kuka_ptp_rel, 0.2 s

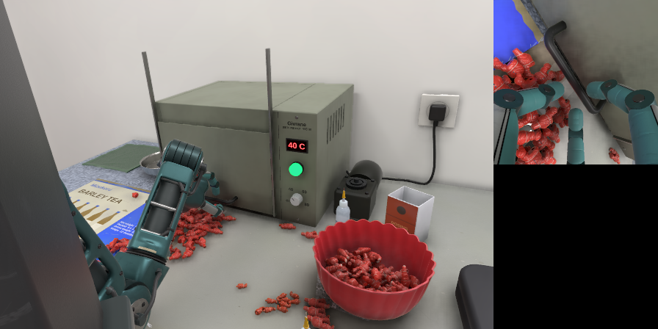R joints 42 10 117 31 -96 64, 465 -294 35, 49 -58 -65, -45 -81 38, 30, tips 0 -24 153, 20 12 152, -20 12 152. Torso joints 546. Camera -256 -140 441, 87 -30 -40, -36 -93 -7

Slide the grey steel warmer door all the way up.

PTP_REL {A1 0.23, A2 0.81, A3 -3.11, A4 -0.13, A5 1.82, A6 -1.07}
GRIP(29.5)
SET_middle({middle_x 1.6, middle_y -1.1, middle_z 0.1})
